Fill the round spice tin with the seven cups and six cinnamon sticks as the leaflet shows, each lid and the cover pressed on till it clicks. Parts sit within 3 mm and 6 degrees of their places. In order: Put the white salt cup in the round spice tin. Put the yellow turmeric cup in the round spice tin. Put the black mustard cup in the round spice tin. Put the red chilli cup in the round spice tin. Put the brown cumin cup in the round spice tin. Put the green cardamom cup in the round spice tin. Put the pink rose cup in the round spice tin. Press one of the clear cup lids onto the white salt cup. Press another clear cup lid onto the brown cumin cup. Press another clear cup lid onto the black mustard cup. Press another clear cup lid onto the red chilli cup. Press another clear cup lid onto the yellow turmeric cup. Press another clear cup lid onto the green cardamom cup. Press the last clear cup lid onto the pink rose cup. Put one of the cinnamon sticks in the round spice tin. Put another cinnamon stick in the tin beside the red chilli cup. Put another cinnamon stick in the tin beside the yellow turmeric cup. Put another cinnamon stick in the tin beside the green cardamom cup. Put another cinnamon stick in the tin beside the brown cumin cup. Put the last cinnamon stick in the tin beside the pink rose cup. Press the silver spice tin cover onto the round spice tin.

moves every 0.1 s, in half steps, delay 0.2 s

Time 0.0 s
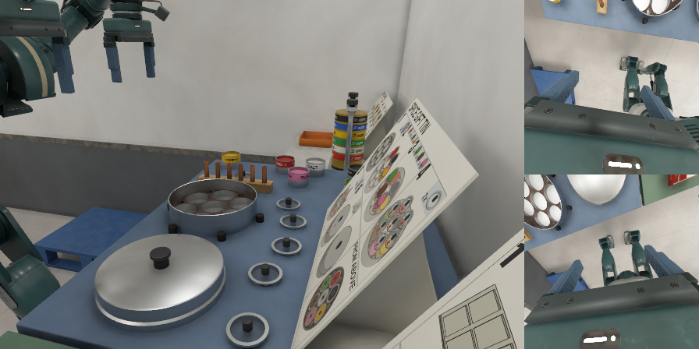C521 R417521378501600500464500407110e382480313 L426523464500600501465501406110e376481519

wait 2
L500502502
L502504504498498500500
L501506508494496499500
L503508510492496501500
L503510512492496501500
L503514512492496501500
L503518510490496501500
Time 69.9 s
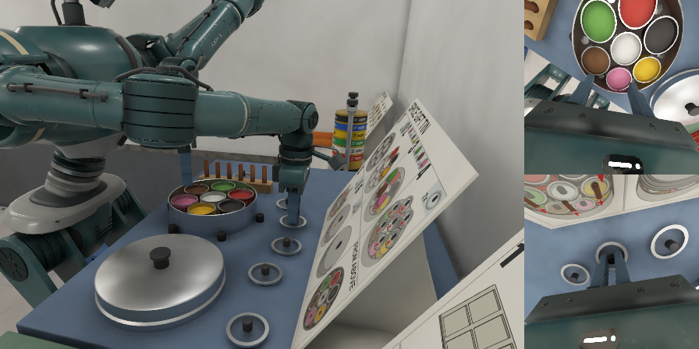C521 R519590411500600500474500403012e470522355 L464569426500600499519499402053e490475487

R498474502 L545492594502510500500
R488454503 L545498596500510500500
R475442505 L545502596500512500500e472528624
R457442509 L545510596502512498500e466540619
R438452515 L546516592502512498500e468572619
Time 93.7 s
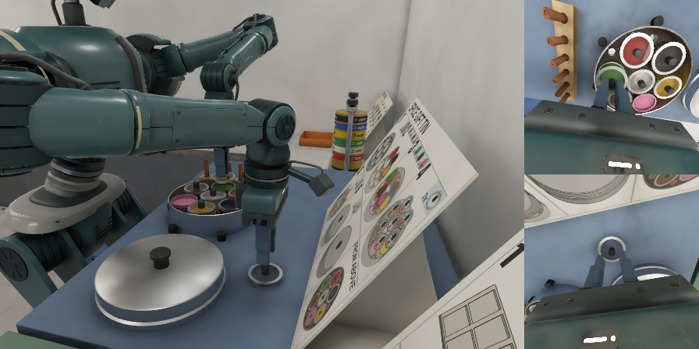C521 R503582367500600500474500403027e445517321 L479575437500600500474500404013e501497505

R500532500 L500524500
R500526500 L500520500
R498516500 L498518502
R500508500500500500473 L500516500
R500506500 L500518500
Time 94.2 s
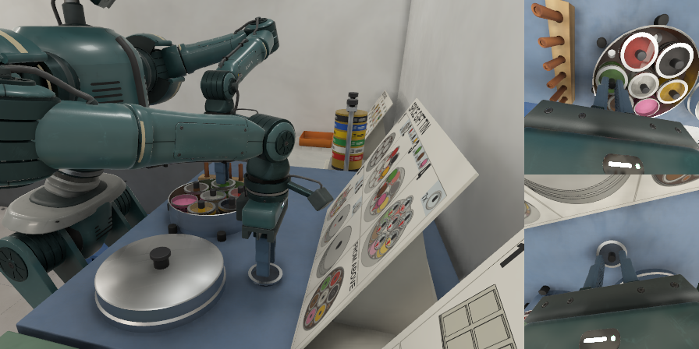C521 R503589367500600500474500403027e446520321 L479580437500600500474500404013e502500504

L500522500
hold
hold
hold
hold
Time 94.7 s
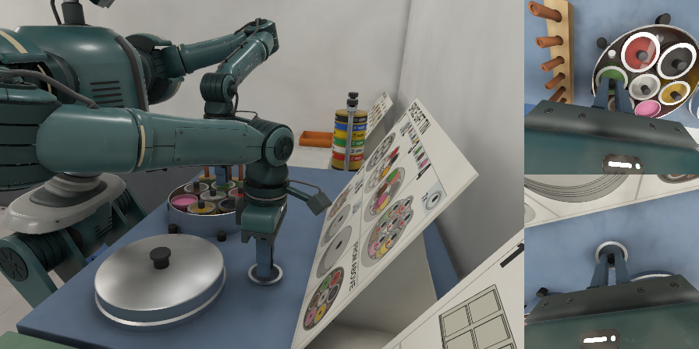C521 R503590367500600500474500403012e446520321 L479580437501600500474500404013e502500504

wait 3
R502502498
hold
hold
L500510500
L500502500500500502510
L500500500500500502508
hold
hold
L500498500
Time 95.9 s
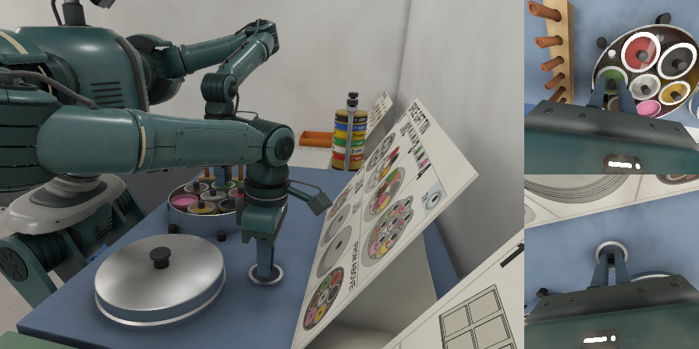C521 R503590367500600500474500403012e446521321 L479580437500600500474500404021e502500504

R500488500 L500488500
R498472500 L502474502
R493446507 L505466511
R484428514 L509464525
R469428527 L520466553e476482566
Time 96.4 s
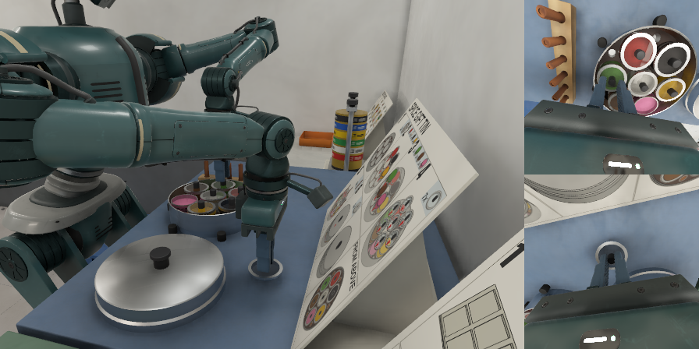C521 R503584367500600500474500403012e445518321 L480575438500600500474500404021e501498507

R455442539e492468497 L531474576500500500504
R442462552e498474502 L535486583
R429482560e500486502 L531496576
R421494569e507492507 L522506555
R419498575e516492514 L513510530
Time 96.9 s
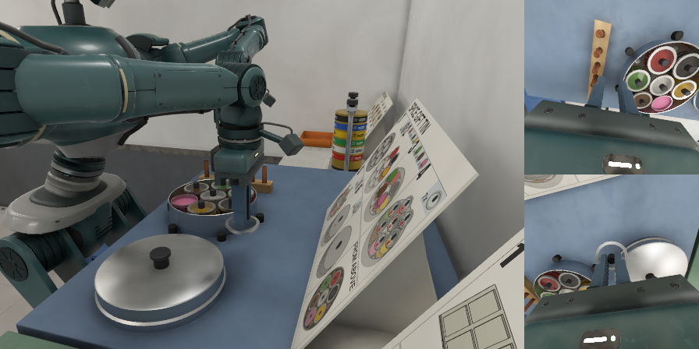C521 R490570379500600500474500403012e443511320 L487569456500600499474499404025e492497529

R422500580e529490526 L507508513
R426502582
R433500589
R441502592
R452506587
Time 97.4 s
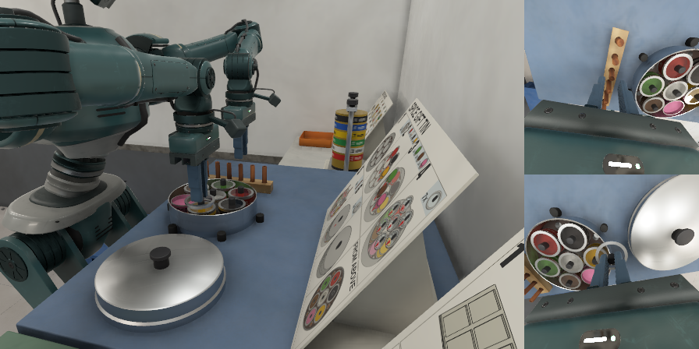C521 R469570401500600500474500403012e452508328 L489571460500600500473500404025e490499534

R463514574
R478520548
R491524523
R497516508
hold
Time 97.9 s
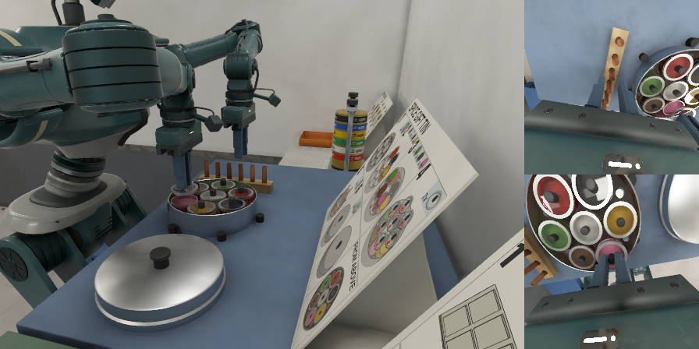C521 R461574417500600500474500403012e464510343 L489571460500600500474500404025e490499533

hold
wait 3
R500498502
hold
R500500500
hold
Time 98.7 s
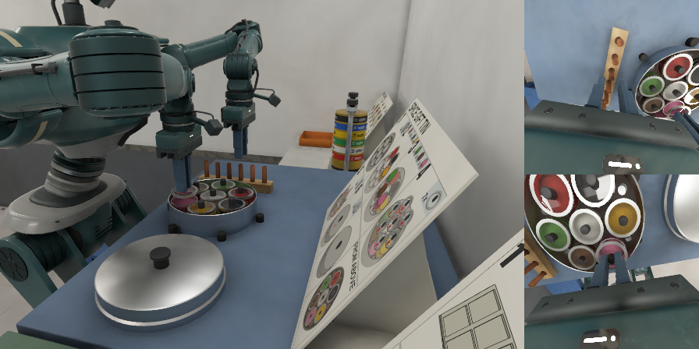C521 R461575418500600500474500403012e464510343 L489571460500600500474500404025e490499534

hold
R498510500 L498508500
R496520498 L498518500
R498522498e502508504 L498524498
R498520500e502502502 L498526498
R500516500e502504504 L500524500
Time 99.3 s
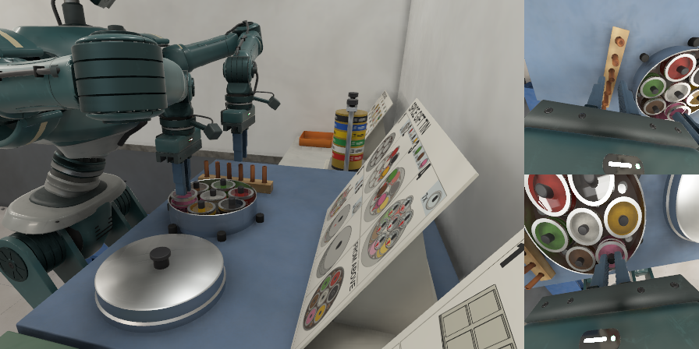C521 R460578417500600500474500403012e464511343 L489574460500600500473500404025e491501533

R500516500 L500522502
R500518500 L500516500
R500522500 L500510500500500500475
L502506500
hold
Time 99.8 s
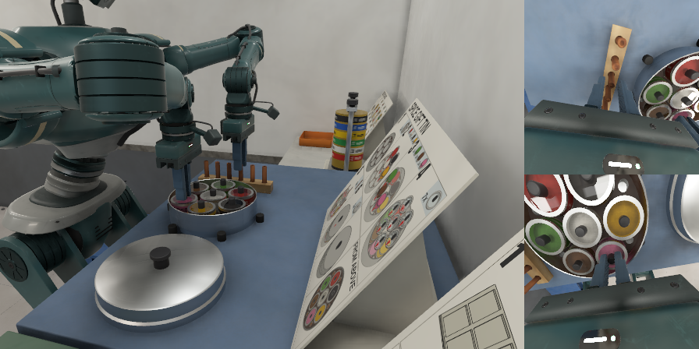C521 R460580418500600500474500403012e465512344 L488579460500600500474500404021e492503532

hold
hold
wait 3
R500510500
R500502500500500502510
R500500500500500502508
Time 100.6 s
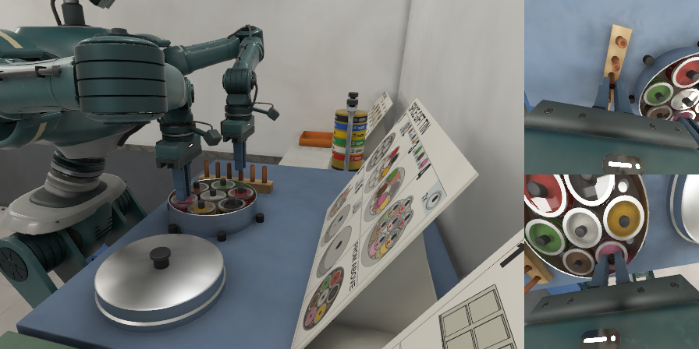C521 R460580418500600500474500403012e465512344 L488579460500600500474500404011e492503532

hold
hold
R500496500 L500500500
R500486500 L500486500
R500472498 L500468498
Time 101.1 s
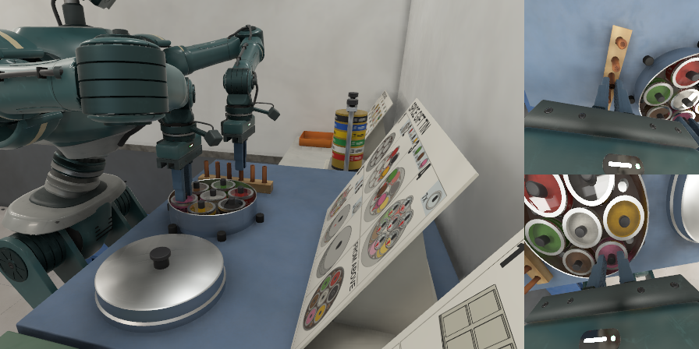C521 R460580418500600500474500403020e465512344 L489579460500600500474500404011e492503532

R503458488 L499444492
R507452473 L502430480
R512456447 L503438458
R519466424 L503458436e522462434
R523478406 L506482416
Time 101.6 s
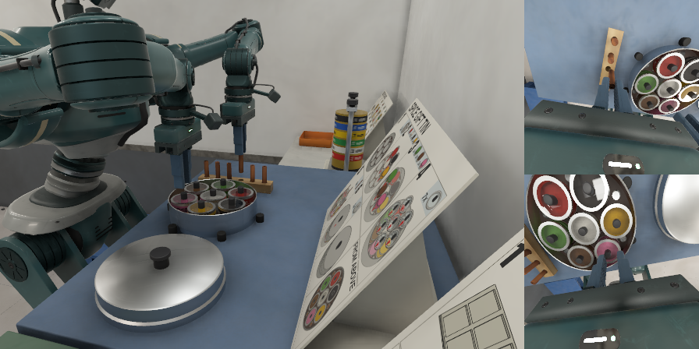C521 R462569411500600500474500403020e459507337 L489565456500600500474499404011e492497529

R524488398 L506502410
R526494396 L504514432
R526498398 L503516460
R523502404 L502512484
R520506414e434510464 L500506496500500498500
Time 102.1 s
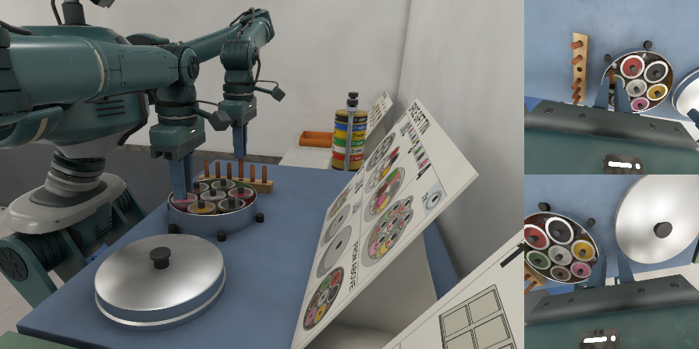C521 R468565384500600501474501403020e437509316 L490565437499600500474500404011e499494509

R515512439e456506479
R510512465
R506508485 L500500502
hold
hold
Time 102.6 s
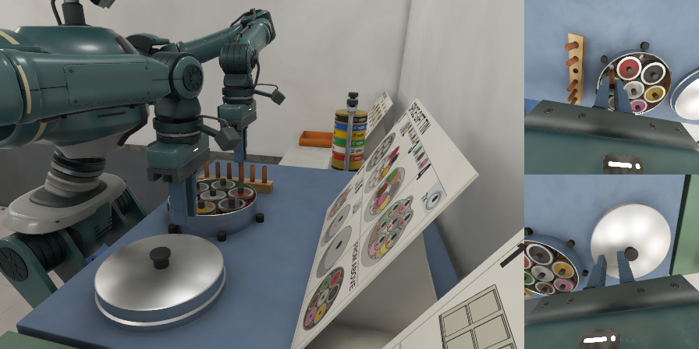C521 R472568370499600500474500403020e426512310 L490565436500600500474500404011e499494509

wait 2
L498512502
L498526502
L498536500
L498540500
L500536500e505512493
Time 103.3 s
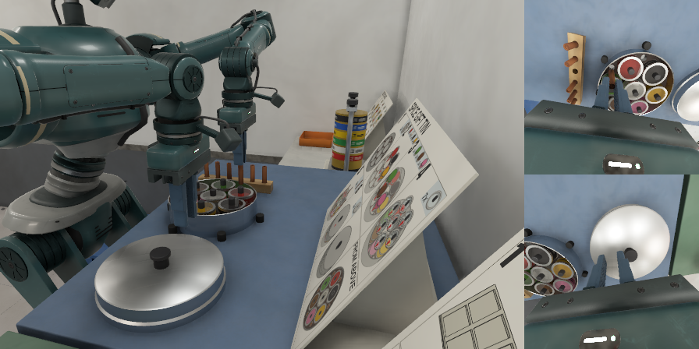C521 R472568370500600500474500403020e426512310 L490569436500600500474500404011e500496508

L500530500e505510495
L500524500e504510496
L500520500e503508494
L500514500
L500510500
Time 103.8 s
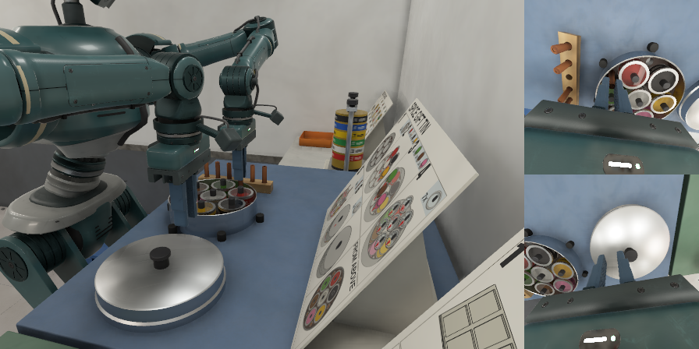C521 R472568370500600500474500403020e426512310 L490578436501600500474500404011e501499506

hold
hold
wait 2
L500502500500500502510
L500502500500500502508
hold
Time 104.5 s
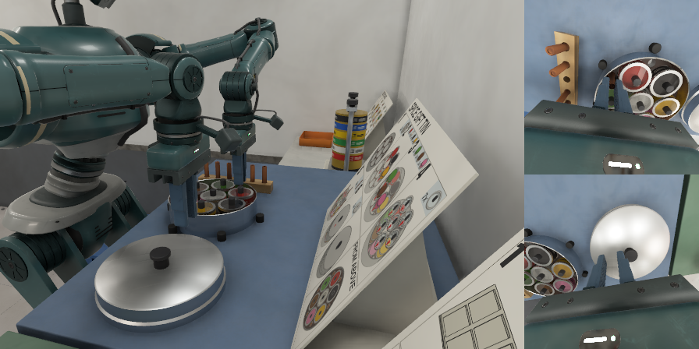C521 R472568370500600500474500403020e426512310 L490579436500600500474500404011e501500506

hold
L500494500
L500482500
L504472502
L509466505
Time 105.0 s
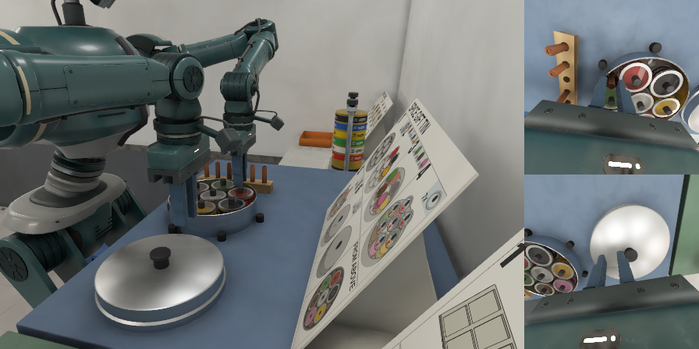C521 R472568370499600500474500403020e426512310 L490579436500600500474500404019e501499507

L527466513
L550470524500500498500
L569474534500500498507
L580480539
L582488542
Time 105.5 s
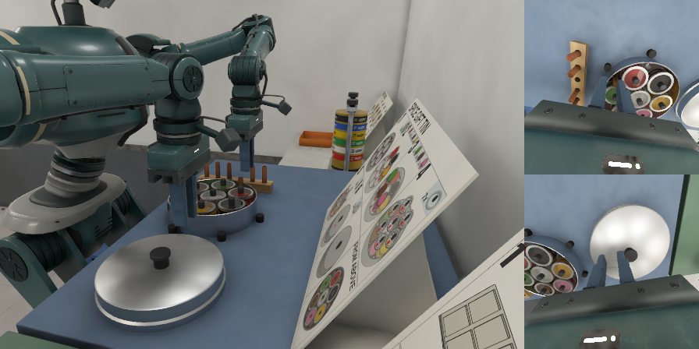C521 R472568370500600500474500403020e426512310 L497570440500600500474500404019e499497514

L574496539e491504529
L559502529
L536508516
L517510510
L505506505
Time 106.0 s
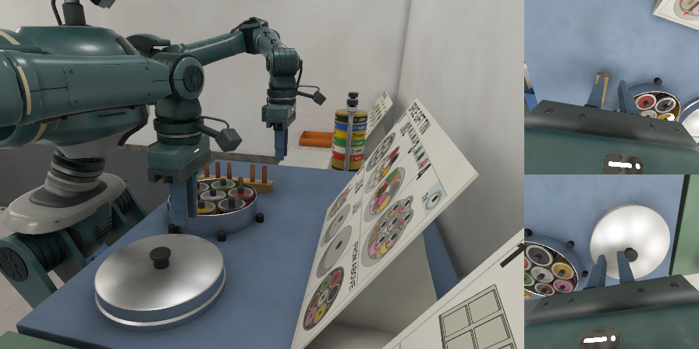C521 R472568370500600500474500403020e426512310 L516568450500600500474500404026e497499521

hold
hold
B495500500
B483501500
L498498500 B468502500
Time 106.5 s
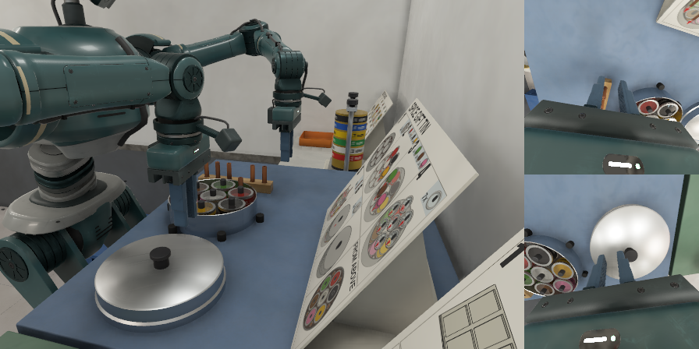C521 R472568370499600500474500403020e425512311 L517569451500600500474500404026e496500522

B457503500
B454504500
B462503500
B478502500
R504502498500500500500
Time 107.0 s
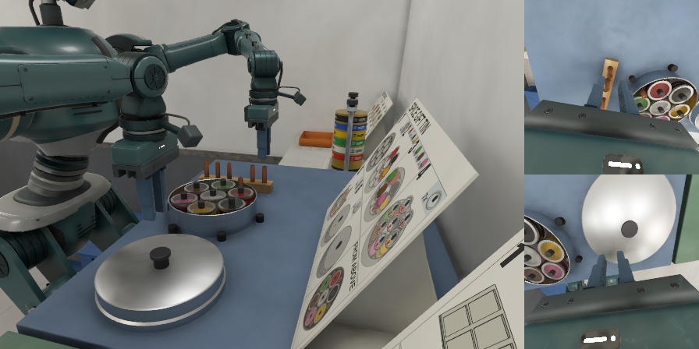C521 R453567376500600500474500403020e406512317 L499569457500600500473500404026e477500528

hold
R502502500
hold
hold
hold
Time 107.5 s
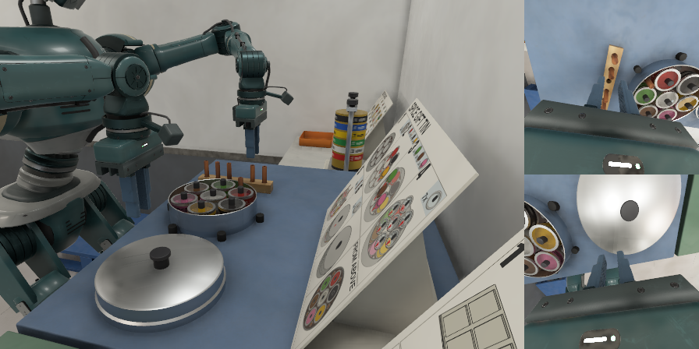C521 R451568377500600500474500403020e405512318 L496569458500600500474500404026e476500529

L500510500
L498522502
L500530502
L500532500
L500530500
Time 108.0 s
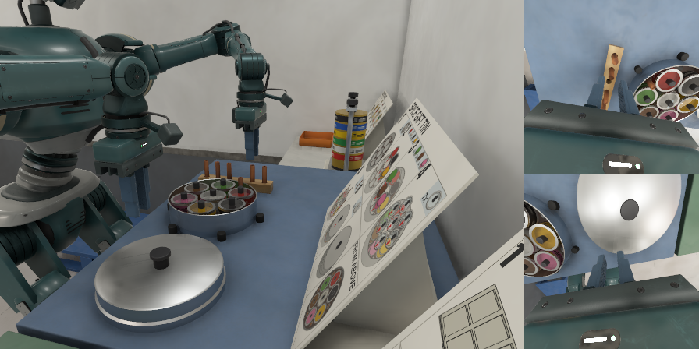C521 R451568377500600500474500403020e405512318 L496572459500600500474500404026e476502529

L500524500
L500516500
L500510500500500502475
hold
L500502500
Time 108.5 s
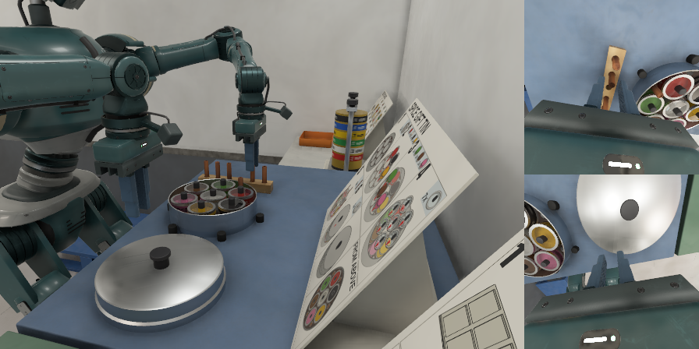C521 R451568377500600500474500403020e405512318 L496579459500600500474500404026e477504528

hold
hold
hold
L500500500
L500488500
L500472498
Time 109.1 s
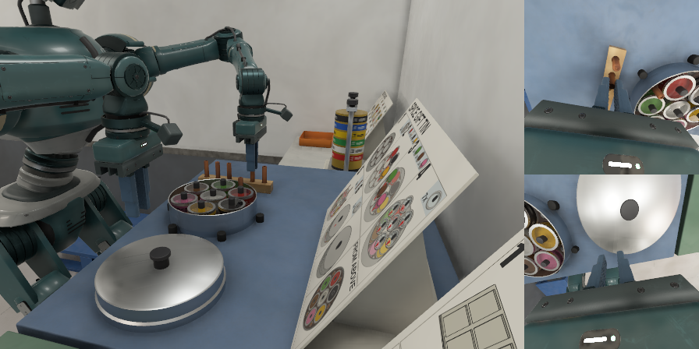C521 R451568377500600500474500403020e405512318 L496579459499600500474500404011e477505528

L503454492
L508444485e497470488
L517450462
L523464438
L526480416
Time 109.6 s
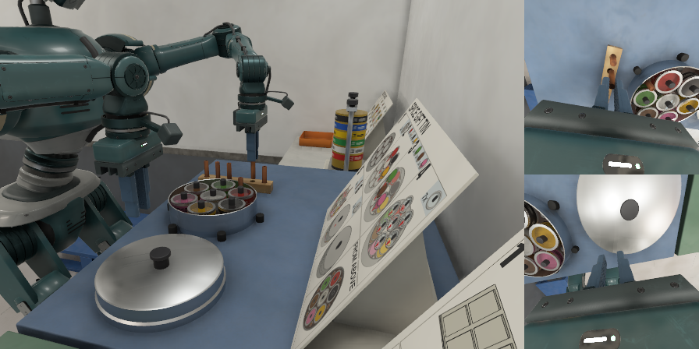C521 R451568377500600500474500403020e405511318 L497569456499600500474500404011e477499525

L521488402500500498500
L506490396e512494401
L488492398e503492406
L474494408
L466500426
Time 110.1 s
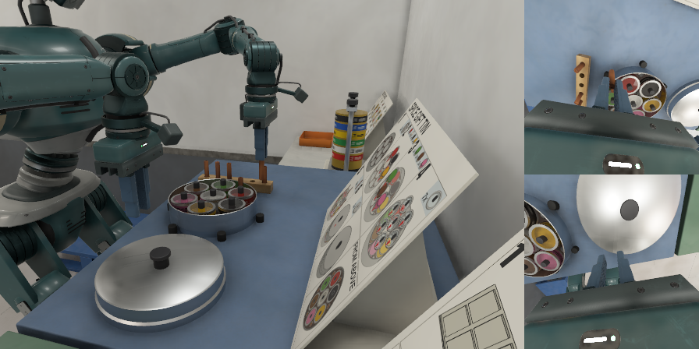C521 R451568377500600500474500403020e405512318 L501564432499600501473500404011e481498500

L474508451
L485514474
L495510491
hold
L500500500
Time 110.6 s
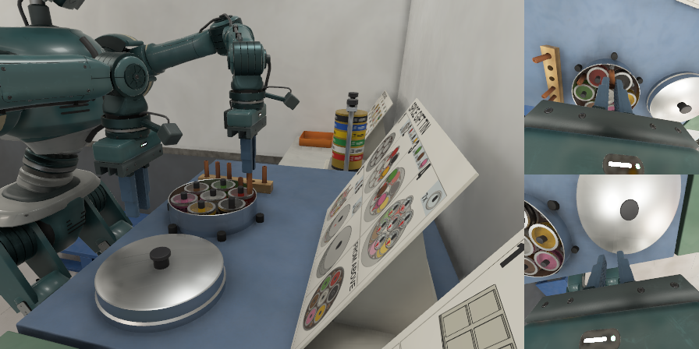C521 R451568377500600500474500403020e405512318 L495565417500600500474500404011e480499489

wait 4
L502502502
hold
hold
hold
L498512500
L498526502
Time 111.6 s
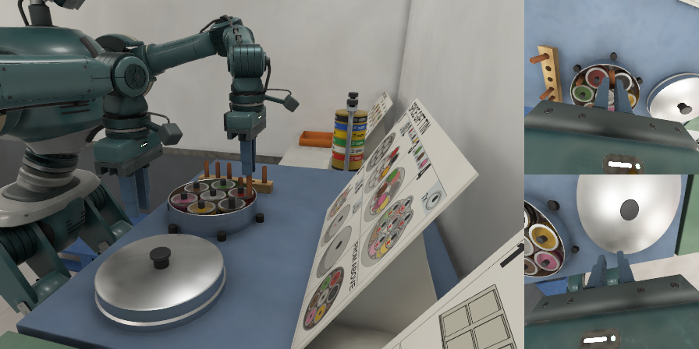C521 R451568377500600500474500403020e405512318 L495566417500600500474500404011e480499490

L498536502
L500538500
L500536500e502512496
L500528500
L500522500
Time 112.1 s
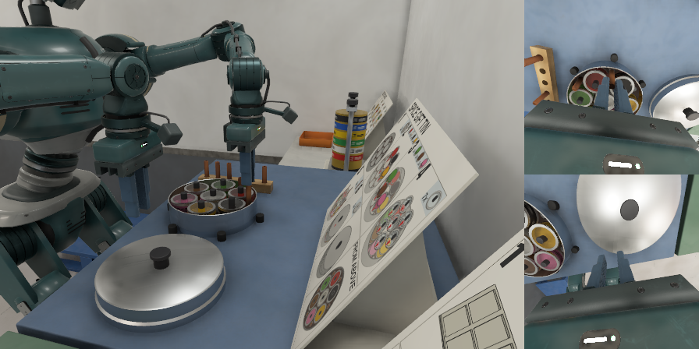C521 R451568377500600500474500403020e405512318 L495574418500600500474500404011e481503489

L500520500
L500514500
L500510500
hold
hold
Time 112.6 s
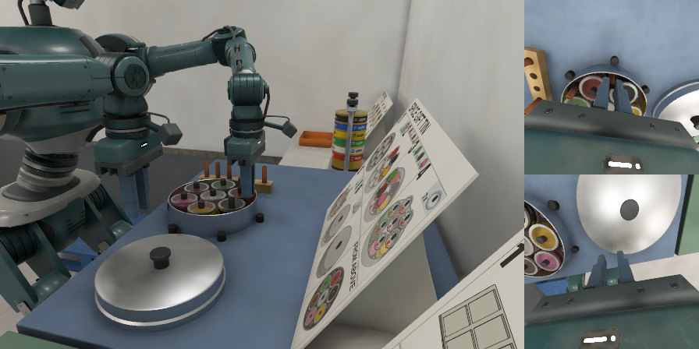C521 R451568377500600500474500403020e405512318 L495579418500600500474500404011e482506489

L500502500500500500510
L500502500500500500508
hold
hold
L500498500
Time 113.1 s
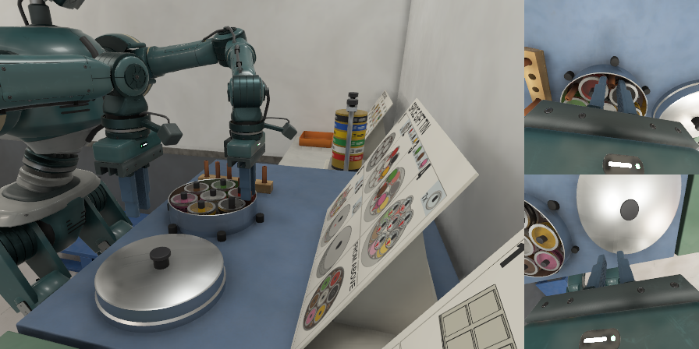C521 R451568377500600500474500403020e405512318 L495579418500600500474500404019e482506489

L500488500
L500476500
L501462506
L504454517
L510458537e498474538
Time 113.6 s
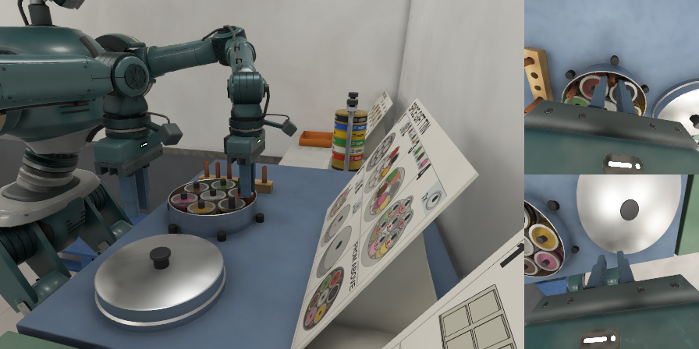C521 R451568377500600500474500403020e405512318 L495576418500600500474500404019e481503490

L513466558500500500507e498474556
L519478579e497484574
L522488591e494490586
L523496595
L521502593
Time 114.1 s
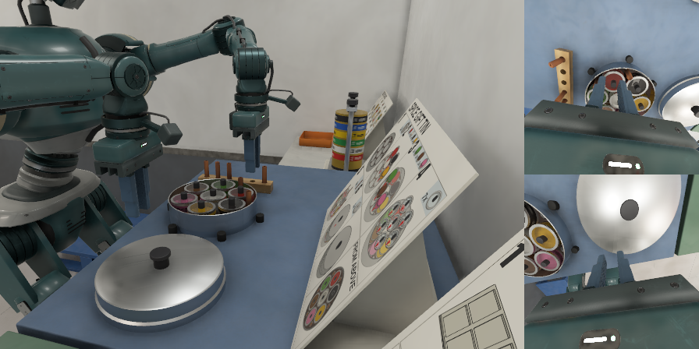C521 R451568377500600500474500403020e405512318 L499567432500600500474500404026e481498506

L520510585
L518516573
L511518546
L505518523
L503512508
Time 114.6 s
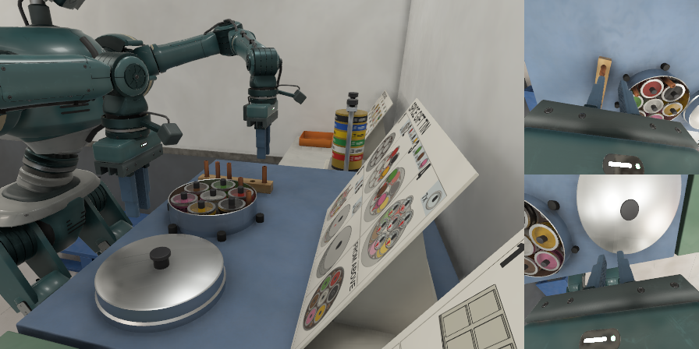C521 R451568377500600500474500403020e405512318 L504569455500600500474500404026e478501524

hold
hold
hold
R507502493500500500525 L498508500
R514502482 L496516502
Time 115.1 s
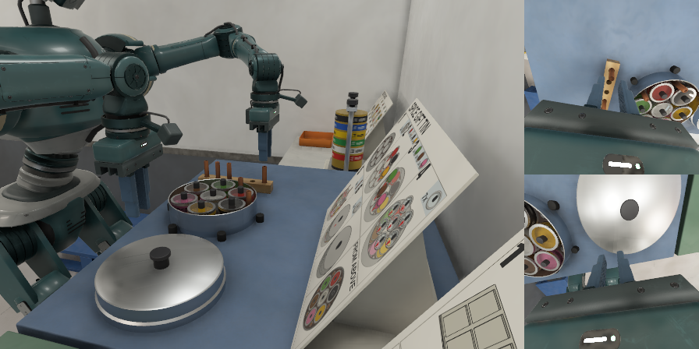C521 R451568377500600500474500403020e405512318 L504571457500600500474500404026e478502525

R526506465 L498524502e500502502
R538508452 L500526500
R542512447 L500524498
R540516450 L500522500
R528518467 L500516500
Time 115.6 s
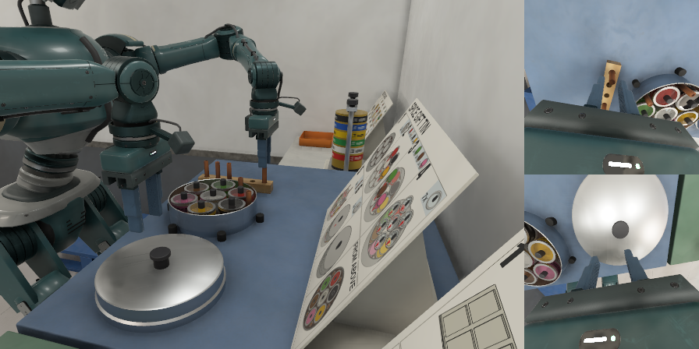C521 R458569367500600500474500403045e403513317 L504577457500600500474500404026e478503524

R514516482 L500510500500500500475
R505510493
L500502500
L500502500
hold
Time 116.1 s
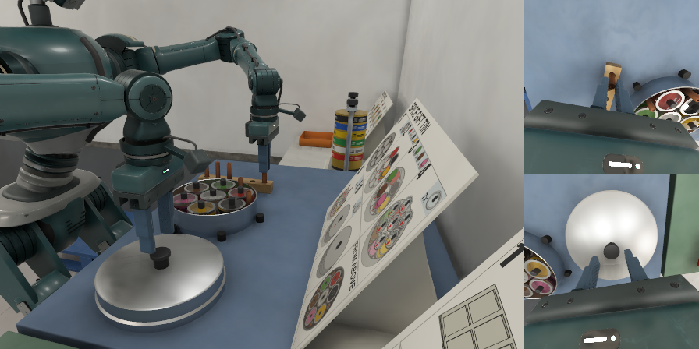C521 R462573362500600500474500403045e403515317 L504579457500600500474500404011e479505524

hold
L500500500
L500488500
L498470500
L497448494
L494434483
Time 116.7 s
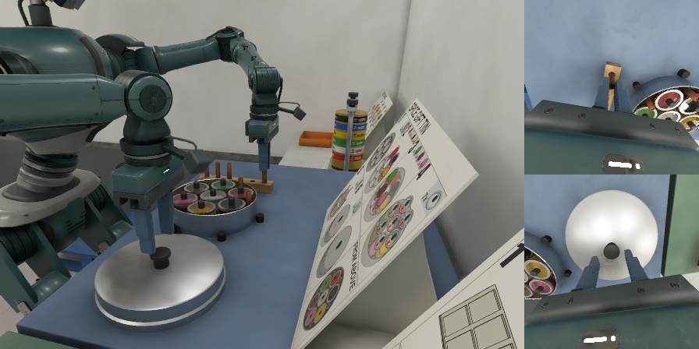C521 R462573363500600500474500403045e403515317 L504576457500600500474500404011e478504525

L484436464e499466474
L474444443e503466454
L465460421e508472434
L460474407e509480421
L457486398e508488410
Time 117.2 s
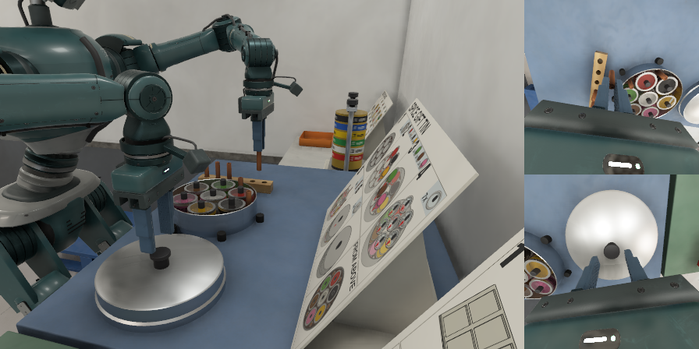C521 R462573363500600500474500403045e403515317 L498561444500600500474500404011e478496516

L456494396e505494408
L454502396e499498403
L455508398e493502405
L459516405e491512408
L464524415e487516418
